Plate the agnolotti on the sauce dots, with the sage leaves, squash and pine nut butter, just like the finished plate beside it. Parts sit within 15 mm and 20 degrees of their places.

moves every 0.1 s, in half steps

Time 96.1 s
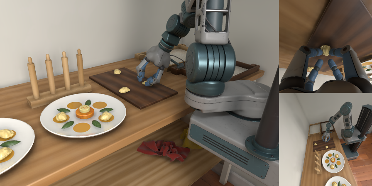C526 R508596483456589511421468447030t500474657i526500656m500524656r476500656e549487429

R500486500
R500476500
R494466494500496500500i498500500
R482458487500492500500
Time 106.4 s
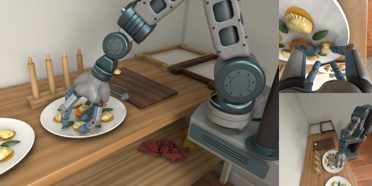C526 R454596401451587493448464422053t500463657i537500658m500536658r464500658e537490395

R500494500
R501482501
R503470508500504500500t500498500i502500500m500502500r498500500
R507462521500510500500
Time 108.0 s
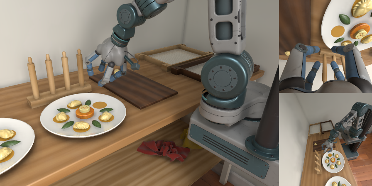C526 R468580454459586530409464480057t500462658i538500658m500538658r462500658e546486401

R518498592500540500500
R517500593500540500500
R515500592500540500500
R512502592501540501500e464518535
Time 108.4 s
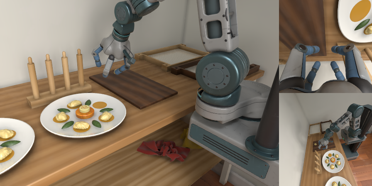C526 R471580473470587540407465507057t500462658i538500658m500538658r462500658e540487408

R514502593503540500500
R514504591501538499500
R509506592500538500500
R509508595501540501500
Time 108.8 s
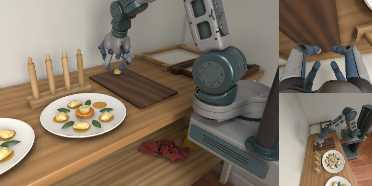C526 R474581493483587547412465533057t500462658i538500658m500538658r462500658e531492418

R508510591503540500500
R507514586503536500500
R504518578500532500500
R505518565500528500500
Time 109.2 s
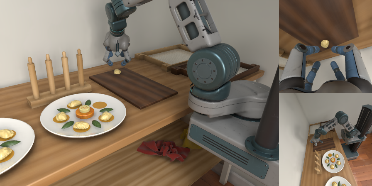C526 R476583511496586550424465555057t500462658i538500658m500538658r462500658e522498431

R503520545501520501500
R501520527501512501500
R500514514
hold
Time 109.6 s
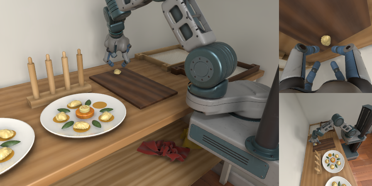C526 R477587518501586550431464563057t500462658i538500658m500538658r462500658e518502437

hold
hold
hold
R499516501500498500500
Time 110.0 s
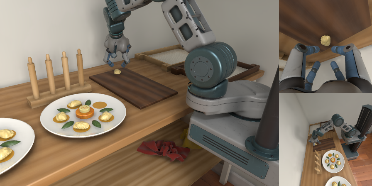C526 R477587518501586551431464562057t500462658i538500658m500538658r462500658e518502437

R499532501500496500500
R500534503500496500500
R500526500t500505500i494500500m500494500r506500500
R500518494
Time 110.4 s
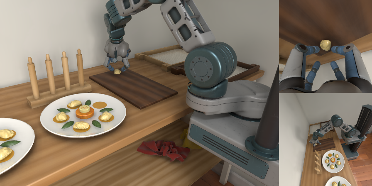C526 R476593519500586551429464561057t500462658i538500658m500538658r462500658e517503438

R500516492t500510500i489500500m500489500r511500500
R500512492t500502500i497500499m500497499r503500499
R501506493t500504499i494500498m500494498r506500498
R501502496t500505500i494500500m500495500r505500500
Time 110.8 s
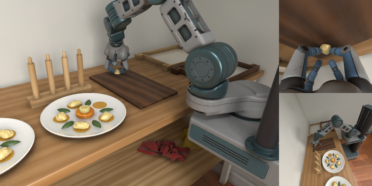C526 R476596517499586551429464561040t500469657i530500657m500529657r471500657e516504438

R500502497t500504500i496500500m500496500r504500500
Rt500504501i497500501m500497501r503500501
Rt500502499i497500499m500498499r502500499
Rt500504498i495500498m500496498r505500498
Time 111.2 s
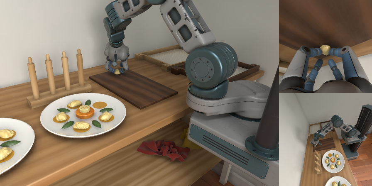C526 R476596516499586551429464561032t500473658i526500658m500525657r475500657e516504437

Ri494500498m500495498
Rt500503499
hold
hold
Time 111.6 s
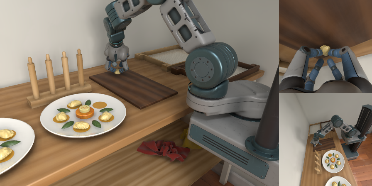C526 R476596517499586551429464561025t500476656i523500657m500520655r479500656e516504437

R500496500
R500490500
R500480500
R501470499
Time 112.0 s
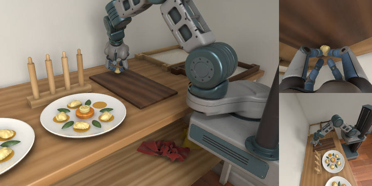C526 R476595517499586551429464561025t500476656i523500656m500520655r479500655e517503437

R499460484500494500500
R494454466500486500500
R492458438500476500500
R489466418499468499500e538470434
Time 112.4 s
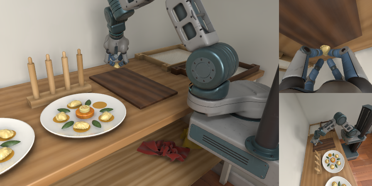C526 R475586510494586550424464554025t500476656i523500656m500520655r479500655e522497430

R486476407499462499500
R485484402499460499500
R486490404499460499500
R488494402499462499500
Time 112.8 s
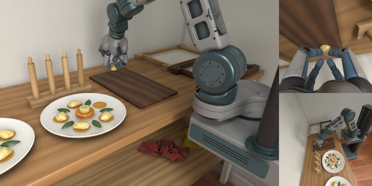C526 R472582490481587547411465530025t500476656i523500656m500520655r479500655e531492416

R486498401497462500500
R486502401497462500500
R486506401499460499500
R485508400499460499500
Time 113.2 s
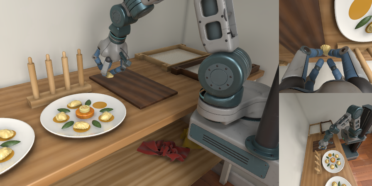C526 R469582468470587539406465505025t500476656i522500656m500520655r479500655e538488407

R486514401499460499500
R486520404499462499500
R488528408497464500500
R489536418499468501500
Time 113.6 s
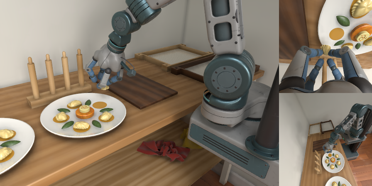C526 R466586448461587529408466479025t500476656i522500656m500520655r479500655e542487400

R493542442500478500500
R496542465500486500500
R499536484
R500526497
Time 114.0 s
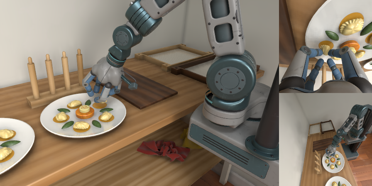C526 R464594439457587524412466468025t500476656i522500656m500520655r479500655e540488400

R501518501e492508503
R499510501e494508500
R499502501t500499500i501500500m500503501r498500501
R496494504t500495501i505500501m500508502r493500502
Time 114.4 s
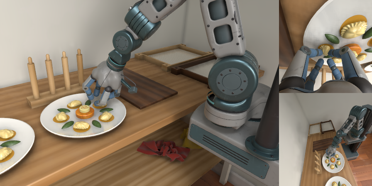C526 R464597439457587524412465468025t500476657i523500656m500520655r479500656e538490401

R494492506t500489501i513500501m500515502r485500502
R493492504t500489501i513500501m500514502
Rt500491500i511500500
Rt500497500i505500500
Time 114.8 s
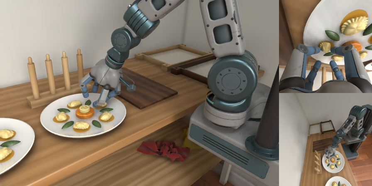C526 R463596439457587524412465468052t500463658i536500658m500534658r466500658e538489401

Ri501500500m500502500
R500500500t500502500i499500500r499500500
Rt500501500
R500492500i499500500
R500480500
